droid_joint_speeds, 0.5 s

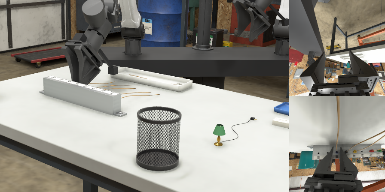R joints -17 41 81 12 106 23, 606 -502 24, 59 -47 -66, 70 71 12, 21. L joints 37 -8 118 43 61 -32, 270 68 109, 4 -62 -78, 97 21 -13, 75. Camera 1857 -494 389, -95 13 -30, 13 99 3

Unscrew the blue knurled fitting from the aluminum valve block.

[-0.36, -0.09, 0.69, -1.14, -1.05, 0.84, 0.73, 0.00, 0.00, 0.00, 0.00, 0.00, 0.00, 0.00]
